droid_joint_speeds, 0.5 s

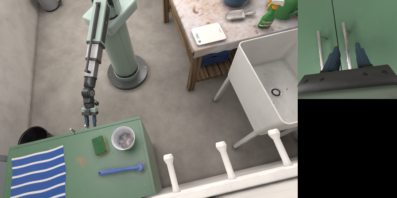R joints 66 73 90 90 19 -19 -23, 401 -748 223, 42 -71 -57, 86 52 0, 39. Camera 1011 -761 1346, -30 30 -90, 84 54 -10

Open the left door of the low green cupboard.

[-0.01, -0.02, 0.032, 0.032, 0.03, 0.01, -0.02, 0.68]
